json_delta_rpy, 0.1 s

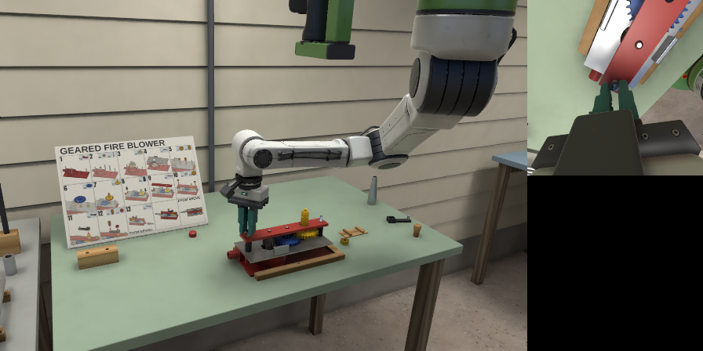R 736 177 114, 0 0 -100, -75 -66 0, 15. Base. Camera -155 572 609, 85 -41 -33, -43 -90 4

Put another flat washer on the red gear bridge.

{"arm": {"position": {"x": 0.7, "y": 0.2, "z": -2.7}, "grip": 0.13}}
